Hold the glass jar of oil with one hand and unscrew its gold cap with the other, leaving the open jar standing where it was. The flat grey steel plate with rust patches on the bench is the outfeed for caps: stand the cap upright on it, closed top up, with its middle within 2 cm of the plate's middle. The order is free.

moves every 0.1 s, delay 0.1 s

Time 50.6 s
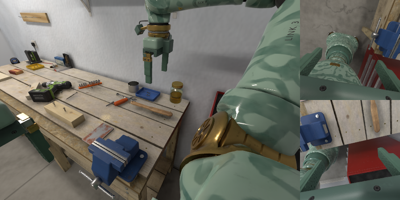C534 R510551360499600500549500587110e573493323 L452558272499600500550500587110e418505207

hold
R501499501
R504497508501502502500
R508494519503506504500e510511504
R515490532505510506500e516519508 L501499499
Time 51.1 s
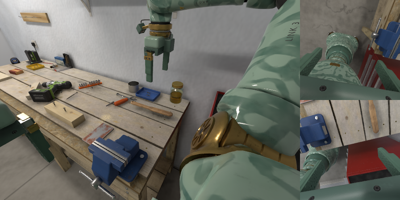C534 R512549364496600502553500585110e575495324 L452558272499600500550500587110e418505208

R523489543507513508500e519526510
R530491551507516509500e521533512
R537496557506520509500e519540515
R543504560505523509500e514545519
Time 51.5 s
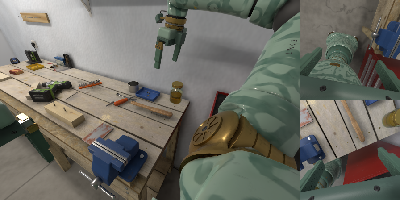C534 R525546386485598514572502570110e583510330 L452558272499600500550500587110e418505207

R545514559503525508500e508549521
R544524556500526506500e499550524
R537532550498525503500e490546525
R529537544496524500500e480542527
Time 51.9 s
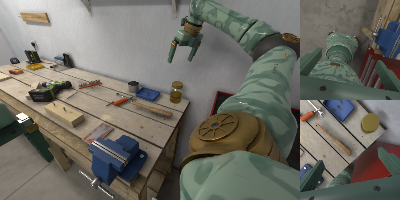C534 R543555411481596520592511539110e583530340 L452557272499600500550500587110e418505207

R519538536494523498500e473535525
R510535528494520496500e470526523
R504528521494517495500
R499520514494514494500
